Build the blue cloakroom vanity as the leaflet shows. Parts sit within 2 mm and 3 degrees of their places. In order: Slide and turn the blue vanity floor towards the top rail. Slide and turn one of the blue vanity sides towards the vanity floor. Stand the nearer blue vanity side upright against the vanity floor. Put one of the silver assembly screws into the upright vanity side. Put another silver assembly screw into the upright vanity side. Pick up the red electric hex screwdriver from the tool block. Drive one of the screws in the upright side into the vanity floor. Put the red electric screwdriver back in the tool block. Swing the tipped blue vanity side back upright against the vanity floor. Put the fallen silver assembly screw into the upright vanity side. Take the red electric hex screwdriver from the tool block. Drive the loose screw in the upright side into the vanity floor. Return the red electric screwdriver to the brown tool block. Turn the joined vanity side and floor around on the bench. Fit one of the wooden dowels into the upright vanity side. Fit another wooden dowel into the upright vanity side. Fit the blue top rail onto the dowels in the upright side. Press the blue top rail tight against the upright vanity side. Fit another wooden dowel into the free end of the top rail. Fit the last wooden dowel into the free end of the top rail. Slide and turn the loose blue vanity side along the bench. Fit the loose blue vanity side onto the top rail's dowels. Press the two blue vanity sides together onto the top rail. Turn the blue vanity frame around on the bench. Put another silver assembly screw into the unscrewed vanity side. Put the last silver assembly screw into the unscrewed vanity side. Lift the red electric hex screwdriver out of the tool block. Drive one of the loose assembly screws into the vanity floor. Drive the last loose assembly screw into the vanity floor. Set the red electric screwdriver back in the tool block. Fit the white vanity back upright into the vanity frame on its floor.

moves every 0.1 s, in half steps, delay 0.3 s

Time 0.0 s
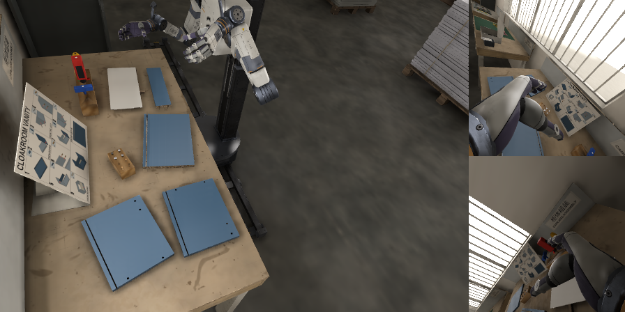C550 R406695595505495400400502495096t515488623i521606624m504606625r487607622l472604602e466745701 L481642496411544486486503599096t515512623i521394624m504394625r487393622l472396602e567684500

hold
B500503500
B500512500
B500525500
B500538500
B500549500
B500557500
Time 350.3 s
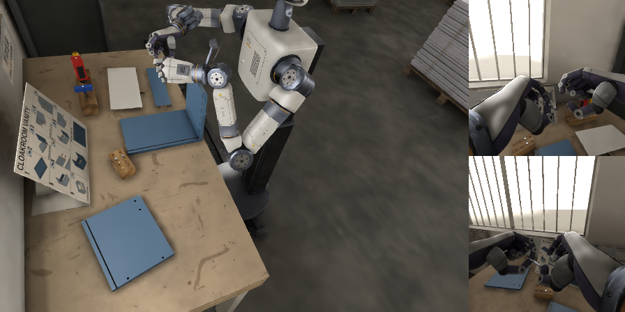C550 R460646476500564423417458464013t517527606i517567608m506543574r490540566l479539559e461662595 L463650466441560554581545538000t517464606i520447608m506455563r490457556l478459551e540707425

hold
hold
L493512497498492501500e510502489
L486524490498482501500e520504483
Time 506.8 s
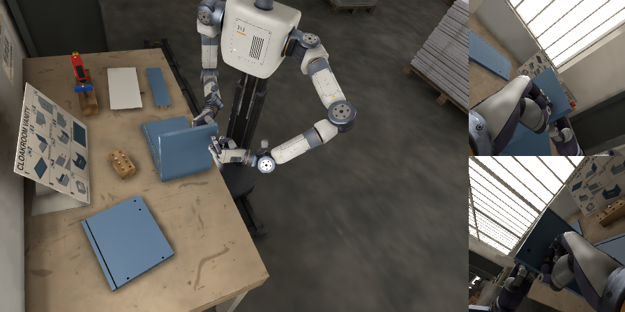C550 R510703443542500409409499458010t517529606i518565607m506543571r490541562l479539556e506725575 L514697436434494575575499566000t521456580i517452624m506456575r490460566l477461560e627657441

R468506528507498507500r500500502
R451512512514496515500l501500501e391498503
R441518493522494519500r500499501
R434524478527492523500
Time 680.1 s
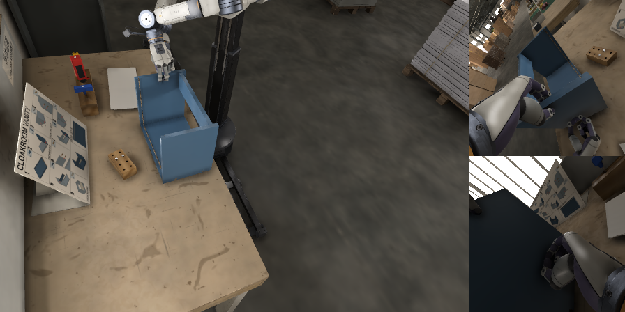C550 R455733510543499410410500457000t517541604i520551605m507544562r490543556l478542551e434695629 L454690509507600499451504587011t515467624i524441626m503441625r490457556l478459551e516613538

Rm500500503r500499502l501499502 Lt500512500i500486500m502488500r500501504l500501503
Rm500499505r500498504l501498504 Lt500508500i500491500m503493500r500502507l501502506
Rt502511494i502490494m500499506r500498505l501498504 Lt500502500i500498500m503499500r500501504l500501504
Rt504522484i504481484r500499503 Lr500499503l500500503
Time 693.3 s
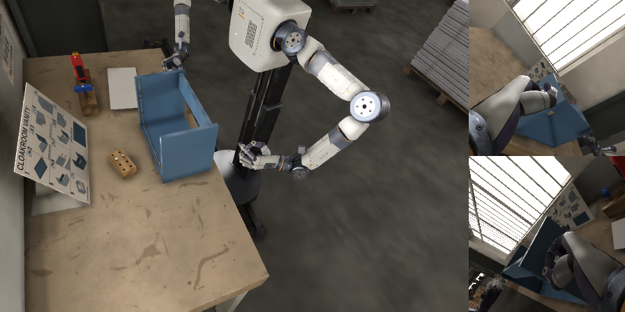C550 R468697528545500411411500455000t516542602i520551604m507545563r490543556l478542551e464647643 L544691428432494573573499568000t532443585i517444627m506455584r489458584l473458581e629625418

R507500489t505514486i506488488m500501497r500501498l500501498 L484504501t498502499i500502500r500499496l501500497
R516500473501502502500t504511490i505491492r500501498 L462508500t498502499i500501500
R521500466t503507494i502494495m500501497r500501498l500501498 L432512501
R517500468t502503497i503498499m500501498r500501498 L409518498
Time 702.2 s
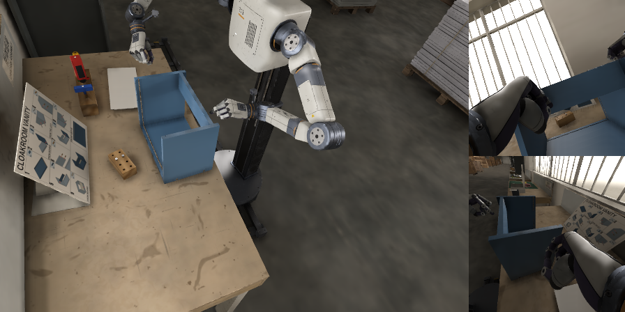C550 R440688530550585484486490402000t517540604i521554607m506545559r490544554l478543549e449622632 L510696474417555491551582528000t521456580i518453624m506457574r490460566l477461559e602663417

R489452524509462506500t505526480i504476479m500500502r500500501l500499501 L482496531485494498500
R492452524509462506500t505522483i504480484m500501498r500501498l500501498 L493498511493498500500
R494458520508468505500t504518487i504484487m500500497l500501498
R495468515505476504500t504514490i504487490m500500497r500501498l500501498
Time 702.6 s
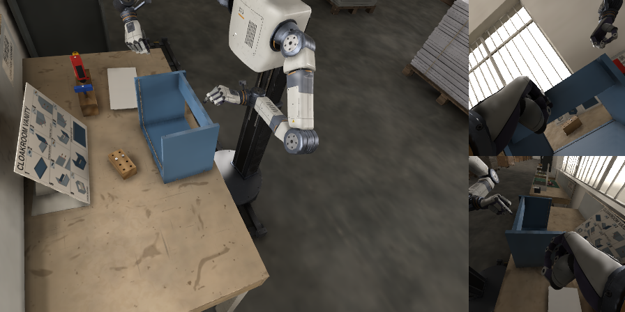C550 R437678536547588501512495401000t517542603i520552605m506545565r490542559l478541553e446619628 L503694485419554475551584517000t521456580i518453624m506457574r490460566l477461559e591679426

R496482509504484502500t503510493i503491493m500501497r499501498l500501498
Rt502505496i502495497m500501497r499501498
Rt501500499i501500499r500501498l500501498
Rt501496501i500504502m500501498r500501498
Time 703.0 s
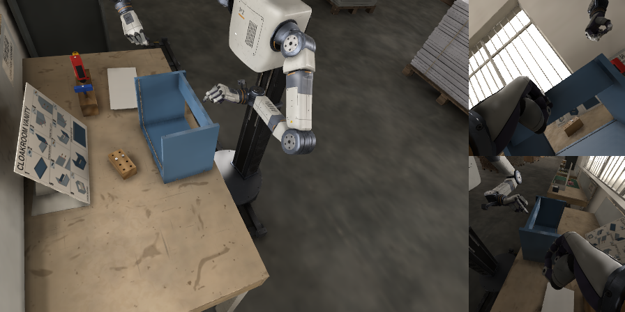C550 R436671539543589513530500405000t516542604i519551606m506545562r490543556l478542550e445617625 L504694484419553474550585516000t521456580i518453624m506457574r490460566l477461559e591679426

Rm500499502r500500501l501499502
Rt500498501i499501501m500498505r500498503l501498504 B500502503
Rt502512493i503488492m500498507r500498505l501498505 B502512514
Rt504523483i505479482m500499504r500499503l501499503 B505527532
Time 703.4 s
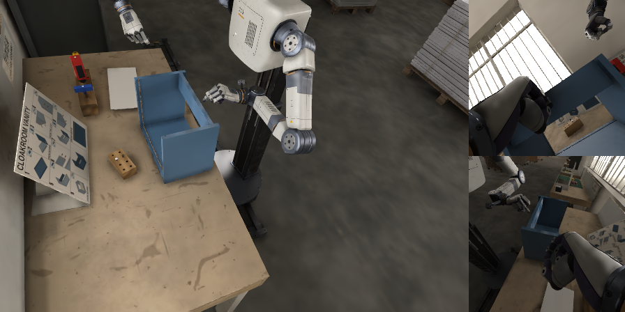C550 R436671540543589514531500405000t517539604i520555607m506546560r490544554l478543549e445617625 L503694485419553474550585516000t521456580i518453624m506457574r490460566l477461559e591679426

Rt505524481i507479481m500501500r500501500l501500500 B508539546
Rt504520485i505482485m500500497r500501497l500501498 B509542549
Rt503516488i504486489m500500497 B509533538
Rt502512491i503489492m500500497r500501498l500501498 B505516519
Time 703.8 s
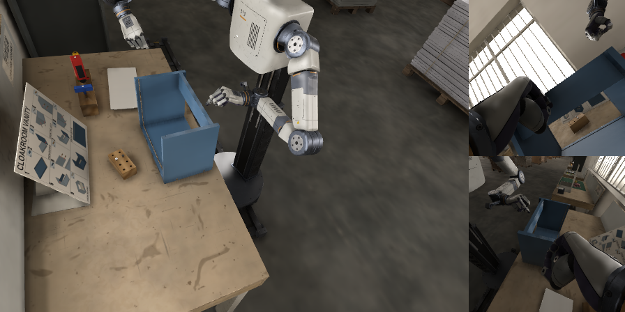C550 R440671523542589516538499407000t518542603i519552605m506544565r490542558l479541553e442617607 L511694473422553468549585519000t521456580i518453624m506457574r490460566l478461559e604679420

Rt501507495i502493495m500501497r500501498l500501498
Rt501502497i502497498r500501498
Rt500498500i501502501m500501497r499501498l500501498
Rt500496501i501504502m500501500r499500499l500500499
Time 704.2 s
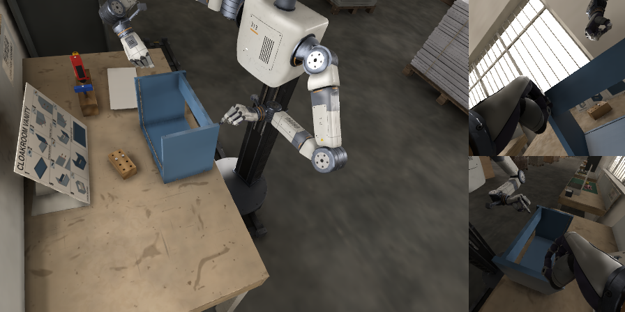C550 R447671501540589521545501411000t517542603i519552606m507545561r490544555l478542550e442617588 L522695457424553463547585524000t521456580i518453624m506457574r490460566l477461559e617679414

Rm500500504r500499502l501499502
Rt501508496i501492495m500499507r500498504l501498504
Rt503520487i503481486r500499504
Rt505526480i503477480m500500501r500500501
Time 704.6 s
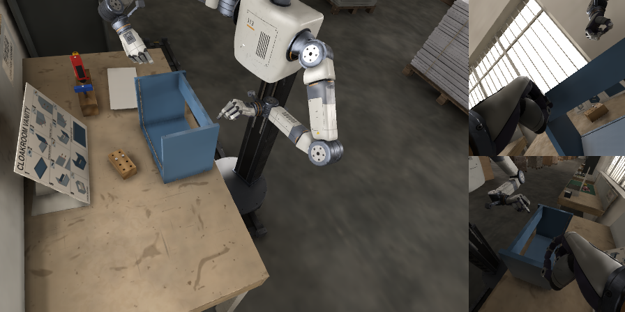C550 R446671504541589520544500410000t517538604i521555607m507546561r490543554l478542549e441617590 L520694459424553463548585523000t521456580i518453624m506457574r490460566l477461559e616679415

Rt504521484i501483486m500500497r500501498l500501498
Rt505517487i504485488
Rt505514489i504487490m500500498
Rt503507496i502494499m500499502
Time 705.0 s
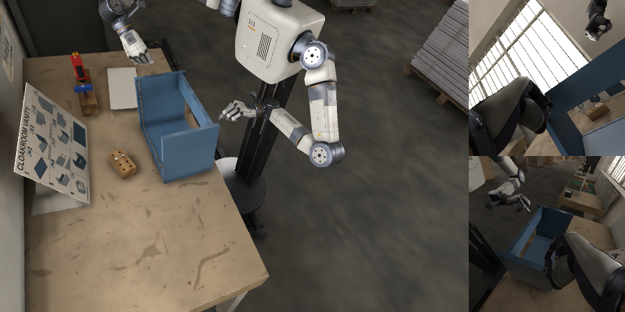C550 R445671505541589520544500410000t516542603i520551605m507545564r490543557l478541552e442617589 L520694460424553463548585523000t521456580i518453624m506457574r490460566l478461559e616679414

Rt502495511i498511515m499498519r500494508l501498502
Rt499469521i499540522m498518550r499498538l504492522
Rt496449517i502552514m498552557r497534563l501508548
Rt499456508i502542500m499558540r495569553l495546553
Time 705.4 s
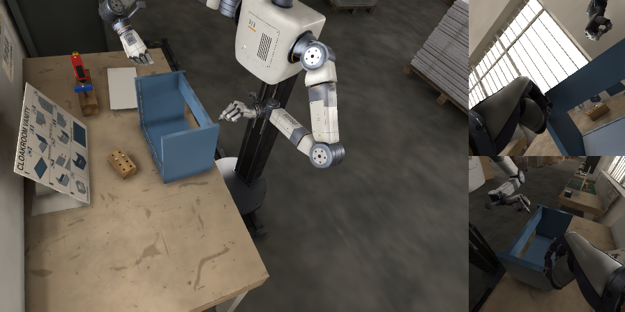C550 R446671504540589520544500410000t517541606i522552611m506542568r490541557l478541551e442617589 L521694459424553463547585523000t521456580i518453624m506457574r490460566l477461559e616679414

Rt500475499m500540512r498564524l491564530
Rt501489497i499506498m500517500l494550504
Rm500509499r501510498l498521495
Rt500498499i499499500l499510495
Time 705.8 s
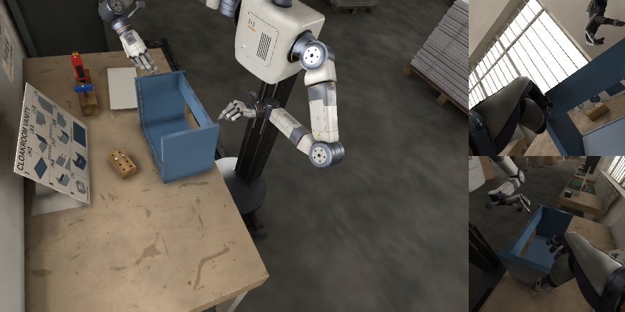C550 R446671504541589520544500410096t515491624i522607624m504597627r486596623l475578610e442617589 L521694459424553463548585523000t521456580i518453624m506457574r490460566l478461559e616679414

hold
hold
hold
hold
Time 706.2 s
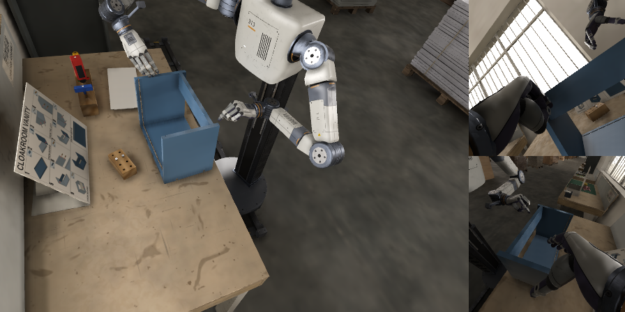C550 R446671504541589520544500410096t515487622i521607624m504606626r487606621l472602604e442617589 L521694460424553463548585523000t521456580i518453624m506457574r490460566l478461559e616679414

Rt500501501i500499501
Rl500502499
hold
hold
hold
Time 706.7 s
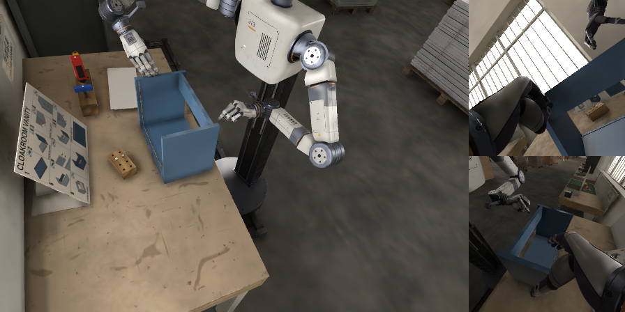C550 R446671504541589520544500410096t515487623i521606624m504606626r487606621l472603603e442617589 L521694459424553463548585523000t521456580i518453624m506457574r490460566l478461559e616679414

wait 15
R500506500t500512501i500489501m500492499r501491500l500494503 L490500495
R500512500t500516501i500485501m500488499r501488500l500491505 L477500491
R499522498t500514501i500487501m500489500r500488500 L471500488500498500500
R497528499t500512500i500489500m500487500r500488500l501494503 L472500489
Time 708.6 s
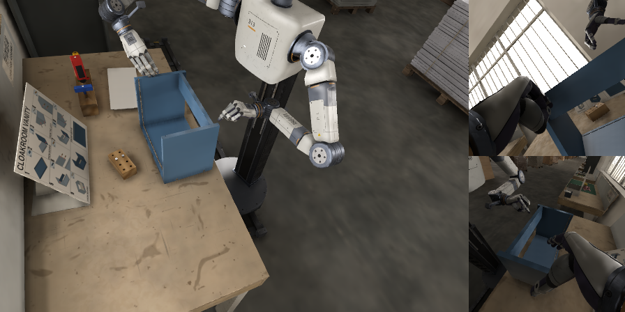C550 R446671504540589520544500410096t515491624i521602625m504604625r487604622l472603603e441617589 L520694459424553463548585523000t521456580i518453624m506457574r490460566l478461559e616679414

R497532499500498500500t500513500i500489500m500487500r500488500l501491503 L474500488
R499530498t500512500i500490500m500488500r500488500l501490502 L476500489
R501530497t500509500i500490500m500488500r500488500l500487501 L484500494500498500500
R499532498i500497500m500499500r500494500l499493499 L493500497
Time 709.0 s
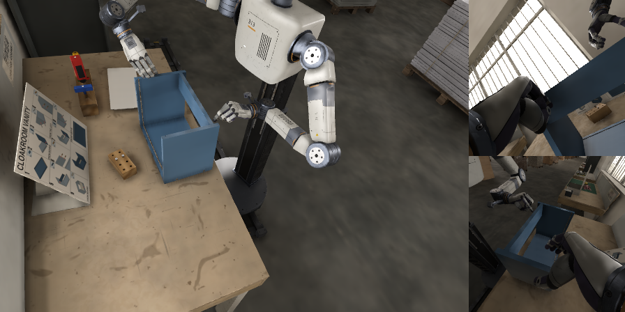C550 R445676504540589520545500411060t515510625i521584626m504587625r488587622l473592608e441619588 L514694457424553462547585524000t521456580i518453624m506457574r490460566l478461559e612680414

R500532500t502523495i500487498m500494499r500496500l499494498
R500532500t500503499i500495499m500498500l500500499
R500532500t501519495i500487498m500490499l500499500
R498532501t499489502i500505501m499499501
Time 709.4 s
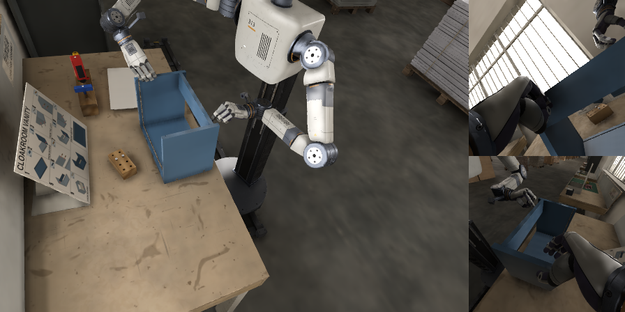C550 R445683503540589520545500411038t515523624i521574625m504579625r488576622l473578609e440621587 L512694456425553461547585524000t521456580i518453624m506457574r490460566l478461559e611680414

R500526500e499504491
R500518500e497498492
R500508500m500501500
R500504500
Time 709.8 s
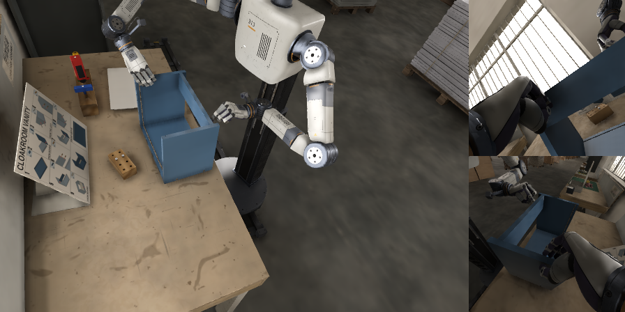C550 R445689504540589520545500411034t515524624i521572625m504574625r488575622l472577609e440623586 L512694456425553461547585524000t521456580i518453624m506457574r490460566l478461559e611681414

hold
hold
hold
Rt500505500i500495500m500495500r500495500l500496500
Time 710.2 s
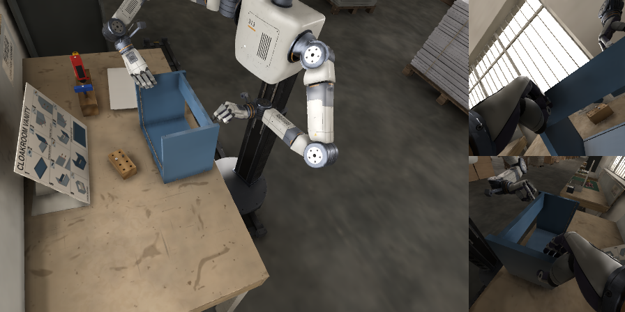C550 R445690503540589520545500411040t515519624i521574626m504575625r488575622l472577609e440622585 L512694456425553461547585524000t521456580i518453624m506457574r490460566l478461559e611680414

hold
Rt500505500i500494500m500495500r500495500l500495500
Rt500504500i500494500m500495500r500495500l500495500
Rt500504500i500494500m500495500r500495500l500495500
Rt500504500i500494500m500495500r500495500l500495500
Rt500504500i500494500m500494500r500495500l500495500
